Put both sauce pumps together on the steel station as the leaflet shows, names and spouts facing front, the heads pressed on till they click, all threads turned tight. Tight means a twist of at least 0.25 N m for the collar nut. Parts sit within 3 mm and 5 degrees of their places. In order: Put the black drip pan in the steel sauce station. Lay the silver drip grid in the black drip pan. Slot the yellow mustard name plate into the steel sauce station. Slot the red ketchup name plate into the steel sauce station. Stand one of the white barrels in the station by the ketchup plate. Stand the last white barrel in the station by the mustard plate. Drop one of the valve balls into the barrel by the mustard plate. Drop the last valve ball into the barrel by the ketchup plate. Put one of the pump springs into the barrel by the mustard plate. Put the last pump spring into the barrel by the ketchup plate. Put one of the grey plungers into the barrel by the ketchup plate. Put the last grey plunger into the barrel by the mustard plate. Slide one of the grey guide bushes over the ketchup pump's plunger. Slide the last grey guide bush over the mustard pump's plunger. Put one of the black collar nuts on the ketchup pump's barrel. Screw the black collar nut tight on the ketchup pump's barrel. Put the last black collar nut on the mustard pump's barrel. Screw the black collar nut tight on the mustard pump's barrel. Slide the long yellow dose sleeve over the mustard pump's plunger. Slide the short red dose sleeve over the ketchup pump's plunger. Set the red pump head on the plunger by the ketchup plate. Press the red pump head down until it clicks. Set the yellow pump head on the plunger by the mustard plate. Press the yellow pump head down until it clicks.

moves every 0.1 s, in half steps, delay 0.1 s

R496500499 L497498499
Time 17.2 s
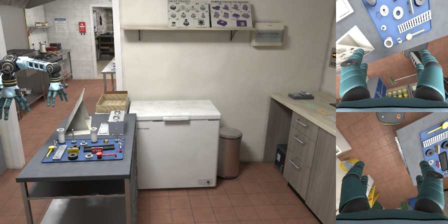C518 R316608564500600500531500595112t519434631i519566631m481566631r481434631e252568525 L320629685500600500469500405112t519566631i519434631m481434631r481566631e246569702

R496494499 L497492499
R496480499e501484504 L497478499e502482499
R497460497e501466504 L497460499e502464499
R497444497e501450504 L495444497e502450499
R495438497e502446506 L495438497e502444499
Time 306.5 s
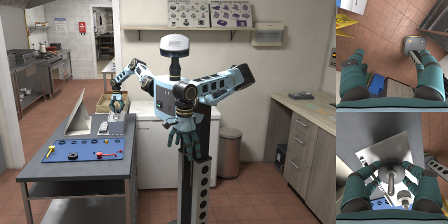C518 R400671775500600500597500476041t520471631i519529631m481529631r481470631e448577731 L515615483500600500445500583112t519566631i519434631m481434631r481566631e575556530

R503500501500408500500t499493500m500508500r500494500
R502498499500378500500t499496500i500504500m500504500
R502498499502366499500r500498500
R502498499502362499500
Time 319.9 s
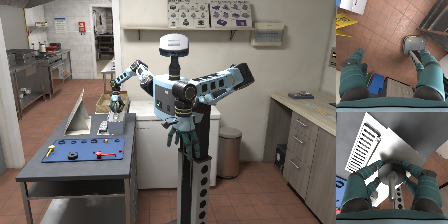C518 R400672776500600500581500559035t520475630i519527631m481528631r481473631e452580733 L515615483500600500445500583112t519566631i519434631m481434631r481566631e575556530

R504498501500634500500i501457475m501456476r501543476
R504498501502598499500i501457476m501456476r501543476
Ri501457476m501456476r501543476
R504498499i501457476m501456476r501543476
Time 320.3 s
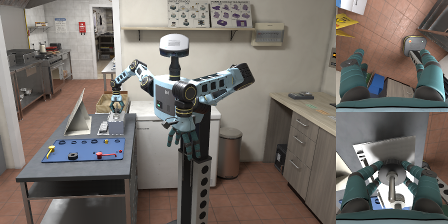C518 R400672776500600500599500489035t519475630i519527631m481528631r481473631e449579732 L515615483500600500445500583112t519566631i519434631m481434631r481566631e575556530

R504498499500506500500i501457476m501456476r501543476
Ri501457476m501456476r501543476
Ri501457476m501456476r501543476
Ri502457476m502456476r502543476
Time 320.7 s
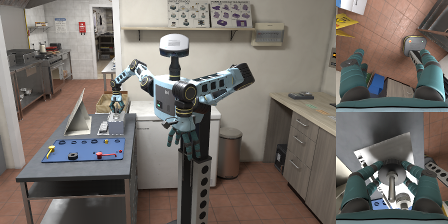C518 R400672776500600500598500480035t519475630i519527631m481528631r481473631e449578732 L515615483500600500445500583112t519566631i519434631m481434631r481566631e575556530

Rt499514496i501476492m501475492r501524492
R504498499500498500500t500501500i500499500m500501500r500500501
R504498499500494500500t500498500i500502500m500502500r500498500
R504498499500490500500t500497500i500504500m500504500r500497500
R502500499500464500500t500493500i500507500m500507500r500494499
R502500499500426500500t499492500i500508500m500507500r500494499
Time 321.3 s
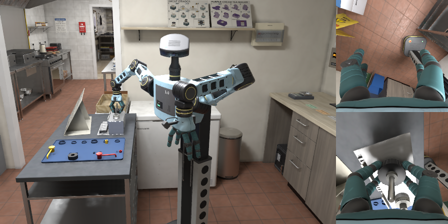C518 R400672776500600500598500482041t520472630i519529631m481531631r481469632e449578732 L515615483500600500445500583112t519566631i519434631m481434631r481566631e575556530

R502498499500390500500t499492501i500505500m500504500
R502498499500370500500t499497501m500501500r500498500
R502498499500364500500
R502500499500362500500
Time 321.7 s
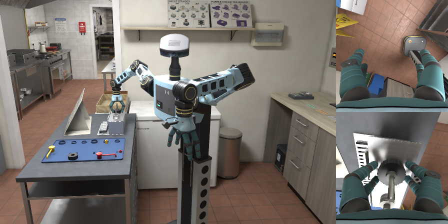C518 R400672776501600500595500532056t519463631i519535631m481536631r481464631e451580733 L515615483500600500445500583112t519566631i519434631m481434631r481566631e575556530

R502498499500360500500r500501500e514506504
R502498499500360500500
R502498499500360500500
R502500499500360500500
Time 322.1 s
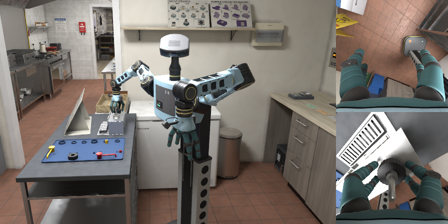C518 R400672775501600500544500590055t519464631i519536631m481536631r481464631e453581734 L515615483500600500445500583112t519566631i519434631m481434631r481566631e575556530

R502500499500360500500
R502500499500360500500
R500498500500360500500
R500498500500360500500
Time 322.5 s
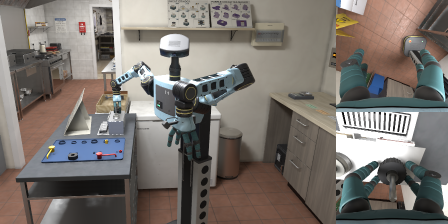C518 R400672775500600500468500595055t519464631i519536631m481536631r481464631e456583735 L515615483500600500445500583112t519566631i519434631m481434631r481566631e575556530

R502498499500360500500
R503500501500360500500
R503500501500360500500
R502500499499360498500
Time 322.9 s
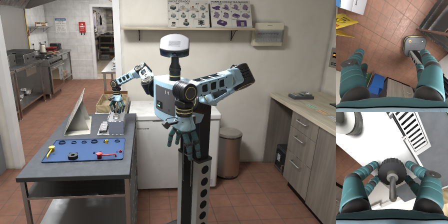C518 R400672776500600500410500544055t519464631i519536631m481536631r481464631e458586736 L515615483500600500445500583112t519566631i519434631m481434631r481566631e575556530

R500498500499360498500
R500498500500360500500
R502498499500360500500
R502500499500360500500
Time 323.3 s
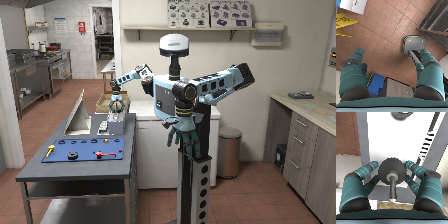C518 R400672776500600500406500467055t519464631i519536631m481536631r481464631e459588736 L515615483500600500445500583112t519566631i519434631m481434631r481566631e575556530

R502500499502360499500
R502500499500360500500
R501498497500360500500
R502498499500360500500
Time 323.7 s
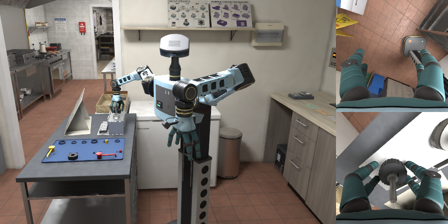C518 R400672776500600500457500410055t519464631i519536631m481536631r481464631e461590737 L515615483500600500445500583112t519566631i519434631m481434631r481566631e575556530

R501498497500382500500
R500500500500424500500
hold
hold
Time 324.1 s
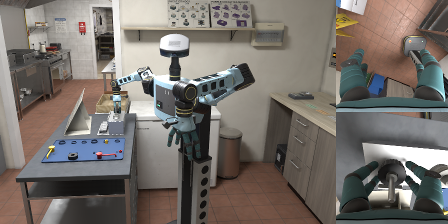C518 R400672776500600500523500403055t519464631i519536631m481536631r481464631e461592737 L515615483500600500445500583112t519566631i519434631m481434631r481566631e575556530

R502498499
hold
Rt500506500i500494500m500494500r500506500
Rt500512500i500488500m500488500r500512500
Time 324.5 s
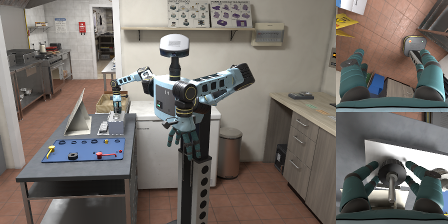C518 R400672776500600500528500404055t519464631i519536631m481536631r481465631e461592737 L515615483500600500445500583112t519566631i519434631m481434631r481566631e575556530

R502500499500510500500t500512500i500488500m500488500r500512500
R502500499500546500500t500511500i500489500m500492500r500511500
R500500500500588500500t500510496i500483495m500482495r500517495
R500500500500620500500t500520492i500468487m500466487r500532487
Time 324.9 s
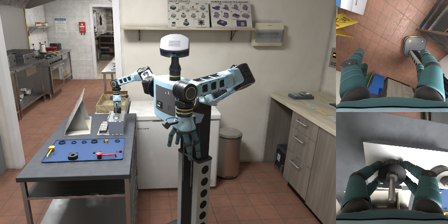C518 R401672776500600500516500401039t519473632i519529632m481531632r481471632e461592737 L515615483500600500445500583112t519566631i519434631m481434631r481566631e575556530

R500500500500634500500t500529486i500455475m500453475r500545475e492484496
R500500500502640499500i500456475m500453475r500545475
R500498500502640499500
R499498503500640500500t499526489
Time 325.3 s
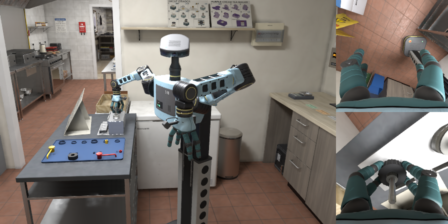C518 R401673775500600500445500416034t520476630i519526631m481529631r481472631e460590737 L515615483500600500444500583112t519566631i519434631m481434631r481566631e575556530

R499498503500640500500m500454475r500544476
R499498504500642500500
R501498504500642500500
R501498504500642500500
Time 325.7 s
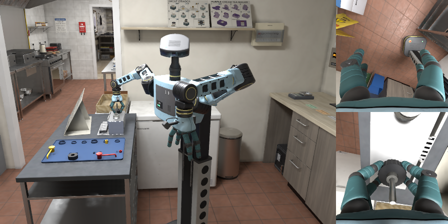C518 R400673775500600500402500480034t520476630i519526631m481529631r481472631e459588736 L515615483500600500444500583112t519566631i519434631m481434631r481566631e575556530

R501498504500640500500
R502498506500640500500
R504498505500640500500
R504498505500640500500
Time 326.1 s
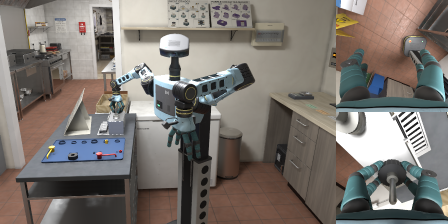C518 R400673775500600500417500555034t520476630i519526631m481529631r481472631e457586736 L515615483500600500444500583112t519566631i519434631m481434631r481566631e575556530

R506498504500642500500
R506498504501642502500e487480492
R506498504501642502500
R507498502501640502500
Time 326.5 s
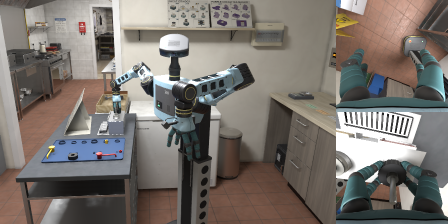C518 R400673775500600500481500598034t520476630i519526631m481529631r481472631e455584735 L515615483500600500444500583112t519566631i519434631m481434631r481566631e575556530

R507498502500640500500
R507498502500640500500
R507498502500640500500
R506498500501640502500
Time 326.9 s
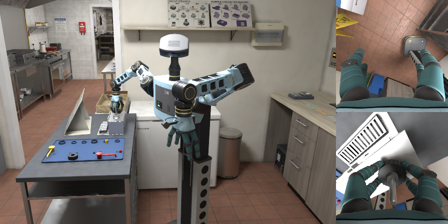C518 R400673776501600500556500583033t520476630i519526631m481529631r481472631e453582734 L515615483500600500445500583112t519566631i519434631m481434631r481566631e575556530

R506498500501636502500
R506498498500614500500
R506498498500584500500t498525489i501458476m501454475r501544475
R506498498502550499500i501458476m501454475r501545475
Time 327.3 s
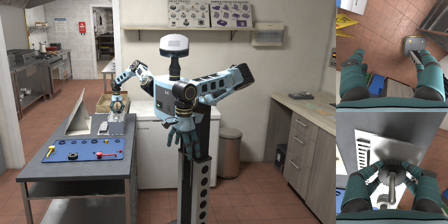C518 R400673776500600499597500526033t520476630i519526631m481529631r481472631e451580732 L515615483500600500445500583112t519566631i519434631m481434631r481566631e575556530

Ri501458476m501455475r501544475
Ri501458476m501455475r501545475
Ri501458476m501455475r501545475
Ri501458476m501455475r501545475
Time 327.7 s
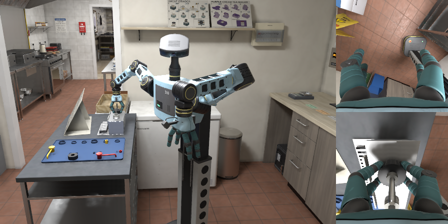C518 R400673776500600500599500511034t519476630i519526631m481529631r481472631e450580732 L515615483500600500445500583112t519566631i519434631m481434631r481566631e575556530

Rt499526490i501458477m501455476r501545476
Ri501458477m501455476r501545475
Ri501458477m501455476r501545475
Rt499513496i501477492m501474492r501525492
R505498496500504500500t500500499i500500499m500501500r500500501
Rt500498500i500502500m500502500r500498500
Rt500497500i500504500m500504500r500496500
Rt500493500i500508500m500507500r500494499
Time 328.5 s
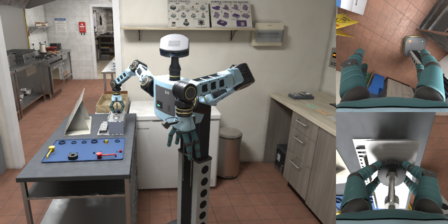C518 R400673776500600500599500510039t519473630i519528631m481531631r481470632e450579732 L515615483500600500445500583112t519566631i519434631m481434631r481566631e575556530

Rt499492501i500508500m500507500r500494499
Rt499492501m500503500r500496500
Rt499496501i500502500r500499500
Rt500499500m500499500
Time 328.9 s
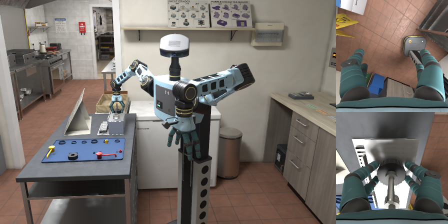C518 R400673775500600500600500510054t519465631i519535631m481537631r481464631e450579732 L515615483500600500445500583112t519566631i519434631m481434631r481566631e575556530

Rt500501500r500501500
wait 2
R500464500t500499500i500502500m500501500r500499500
R499430496500496500500
R494396481500486500500
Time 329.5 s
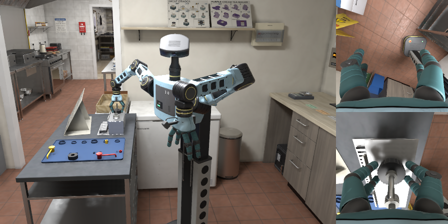C518 R400671776501600500600499510056t519464631i519536631m481536631r481464631e450579732 L515615483500600500445500583112t519566631i519434631m481434631r481566631e575556530

R490386457500472500500
R479402427500450500500
R470428398500432500500
R461460378498418501500e515458482
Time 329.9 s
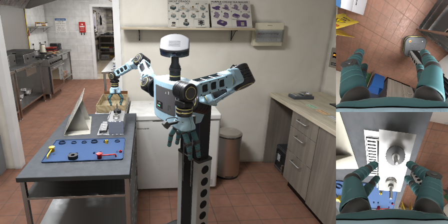C518 R398654768500600501596500527058t519463631i519537631m481537631r481463631e456569730 L515615483500600500445500583112t519566631i519434631m481434631r481566631e575556530

R458482369498410501500
R457500365497406499500
R456514363497404499500
R458526362497406499500
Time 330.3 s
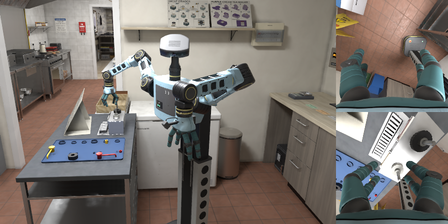C518 R391651748500600501572499570058t519463631i519537631m481537631r481463631e457563727 L515615483500600500445500583112t519566631i519434631m481434631r481566631e575556530

R459536364498408501500
R459542366498410501500
R460544368498410501500
R460546368498410501500
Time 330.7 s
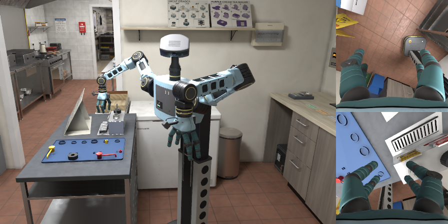C518 R384657726501600501528499596058t519463631i519537631m481537631r481463631e452565727 L515615483500600500445500583112t519566631i519434631m481434631r481566631e575556530

R459546370498410501500
R460546370496410501500
R460544370496410501500
R460544370498412501500
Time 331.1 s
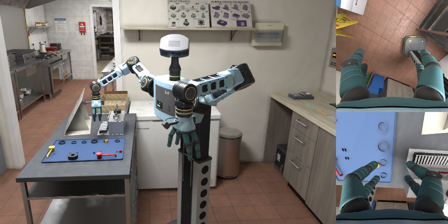C518 R377664705501600501477500597058t519463631i519537631m481537631r481463631e443574727 L515615483500600500445500583112t519566631i519434631m481434631r481566631e575556530

R460544370499412503500
R459546370499412503500
R460546370499412503500
R459546372498412501500
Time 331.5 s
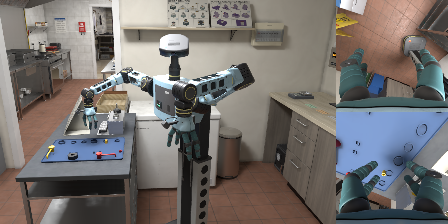C518 R370672683501600500433500574058t519463631i519537631m481537631r481463631e432592725 L515615483500600500445500583112t519566631i519434631m481434631r481566631e575556530

R459544370498412501500
R460544370499410503500
R462544367501410502500
R462544367501410502500
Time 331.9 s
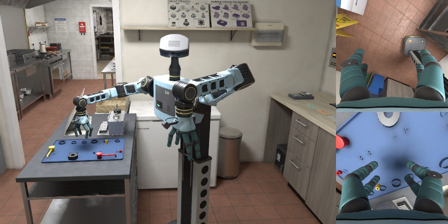C518 R363679663501600499405501532058t519463631i519537631m481537631r481463631e423615713 L515615483500600500445500583112t519566631i519434631m481434631r481566631e575556530

R460542370501412502500
R465538383499420504500
R471532404499432504500
R482520438499456504500
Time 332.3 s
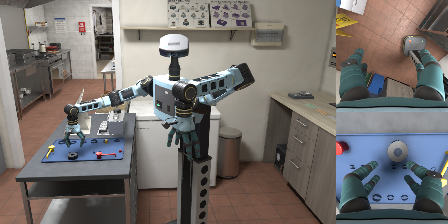C518 R357686642501600500401501485058t519463631i519537631m481537631r481463631e416626693 L515615483500600500445500583112t519566631i519434631m481434631r481566631e576556530

hold
R498502492501492502500
hold
hold
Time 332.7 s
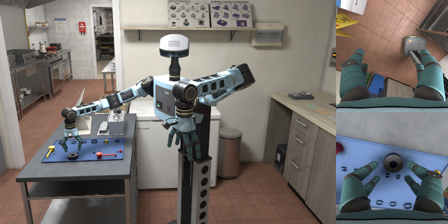C518 R355688636500600500404500471058t519463631i519537631m481537631r481463631e414627685 L515615483500600500445500583112t519566631i519434631m481434631r481566631e576556530

hold
hold
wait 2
R501500504
R499500504
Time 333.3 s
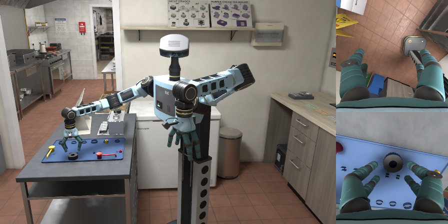C518 R355688636500600500404500471058t519463631i519537631m481537631r481463631e414627685 L515615483500600500445500583112t519566631i519434631m481434631r481566631e576556530

hold
hold
hold
hold
R503520501
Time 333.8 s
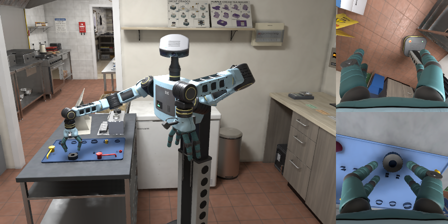C518 R354688636500600500404500471058t519463631i519537631m481537631r481463631e413627685 L515615483500600500445500583112t519566631i519434631m481434631r481566631e576556530

R502542499
R502558499
R500558500
R501548502
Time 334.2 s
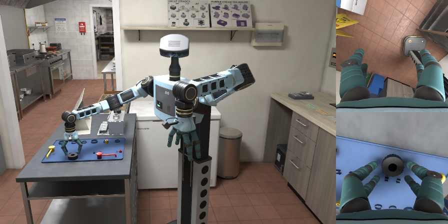C518 R354695636501600500404501471058t519463631i519537631m481537631r481463631e414629683 L515615483500600500445500583112t519566631i519434631m481434631r481566631e576556530

R501536502
R503520501
hold
hold
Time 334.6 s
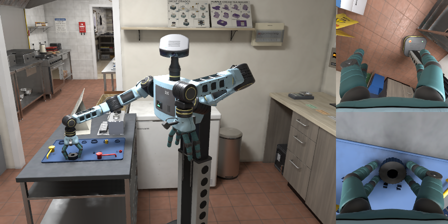C518 R354701636501600500404501471058t519463631i519537631m481537631r481463631e415631681 L515615483500600500445500583112t519566631i519434631m481434631r481566631e576556530

hold
hold
R501498502498500501500
hold
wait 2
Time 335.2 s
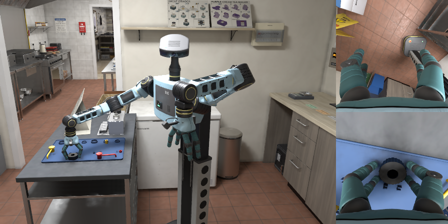C518 R354701636500600500404500471058t519463631i519537631m481537631r481463631e415631681 L515615483500600500445500583112t519566631i519434631m481434631r481566631e576556530

Rt500512500i500488500m500488500r500512500
hold
Rt500512500i500488500m500488500r500512500
Rt500501500i500495500m500499500r500504500
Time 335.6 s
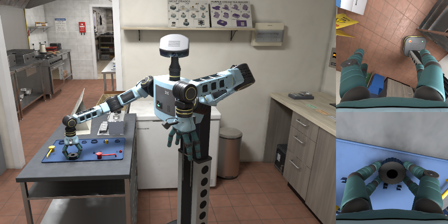C518 R354701636500600500404500471042t519471631i519530631m481530631r481471631e415631681 L515615483500600500445500583112t519566631i519434631m481434631r481566631e576556530

Rt500512496i500482495m500481494r500517495
Rt500524491i500465486m500464485r500534486
Rt500532486i500455476m500453475r500545475
Rt499529487m500455476
